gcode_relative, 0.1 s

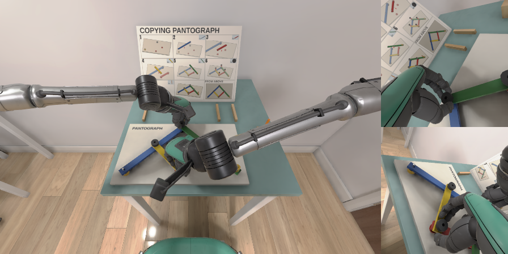R 354 33 57, -1 -2 -100, 78 62 -1, 30, tips 15 24 125, 24 69 125, 7 69 125, -10 40 62, -22 40 56. L 524 33 56, -1 1 -100, -86 52 1, 14, tips 16 -32 124, 25 -61 125, 4 -61 124, -10 -40 61, -21 -40 55. Base. Head 0 40. Camera 155 0 473, 64 0 -77, 0 -100 0

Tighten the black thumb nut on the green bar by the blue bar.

T1 G91 G1 X-0.3 Y-0.4 Z0.0 A0.0 B0.1 C8.3 S30.2
T2 G91 G1 X0.8 Y0.7 Z-0.1 A0.0 B-0.1 C-7.3 S0.0
T2 M100 (thumb) -1.0 4.2 3.0
T2 M100 (index) 0.0 -2.8 1.0
T2 M100 (middle) 0.3 -1.9 1.0
